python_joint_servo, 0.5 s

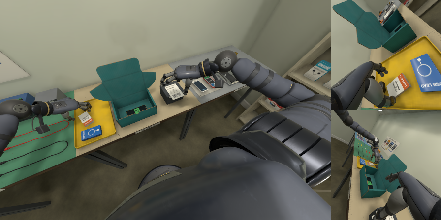R joints -11 73 15 129 103 -48 -28, 420 -241 199, 22 31 -93, 53 76 38, 96, tips 15 -12 123, 23 106 124, 6 106 125, -10 40 66, -21 39 60. L joints 53 49 -54 88 86 -58 -51, 599 224 68, 23 3 -97, -30 95 -4, 66, tips 15 -6 124, 24 -87 125, 6 -87 125, -10 -40 66, -22 -39 59. Torso joints 669. Base. Camera 113 -33 568, 49 -26 -83, -47 -88 0
right.servo_j([-0.199, 1.279, 0.258, 2.253, 1.803, -0.831, -0.490])
right.gripper.move(0.096)
right.move_thumb(0.015, -0.012, 0.123)
right.move_index(0.023, 0.106, 0.124)
right.move_middle(0.006, 0.106, 0.125)
right.move_ring(-0.010, 0.040, 0.066)
right.move_little(-0.021, 0.039, 0.060)
left.servo_j([0.917, 0.848, -0.940, 1.532, 1.494, -1.017, -0.890])
left.gripper.move(0.066)
left.move_thumb(0.015, -0.006, 0.124)
left.move_index(0.024, -0.087, 0.125)
left.move_middle(0.006, -0.087, 0.125)
left.move_ring(-0.010, -0.040, 0.066)
left.move_little(-0.022, -0.039, 0.059)
torso.move(0.669)
base.move(0.000, 0.000, 0.000)

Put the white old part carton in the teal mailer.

right.move_middle(0.005, 0.106, 0.125)
right.move_ring(-0.010, 0.040, 0.067)
right.move_little(-0.021, 0.039, 0.061)
left.servo_j([0.851, 0.808, -0.949, 1.455, 1.482, -0.949, -0.967])
left.gripper.move(0.063)
left.move_thumb(0.015, -0.008, 0.124)
left.move_index(0.024, -0.086, 0.125)
left.move_middle(0.006, -0.086, 0.125)
left.move_ring(-0.010, -0.040, 0.067)
left.move_little(-0.021, -0.039, 0.059)
